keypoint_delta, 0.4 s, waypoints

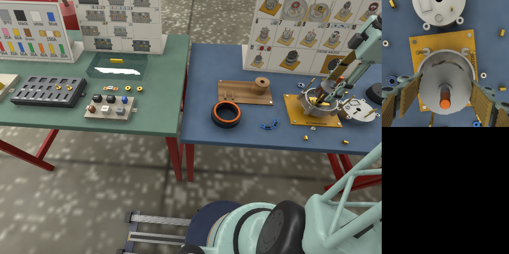R 561 498 492, 1 100 0, -33 1 -94, 86. Base. Camera 1443, 0 85 53, 100 0 0

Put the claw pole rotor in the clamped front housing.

R499505500496500490503500510 B500500500
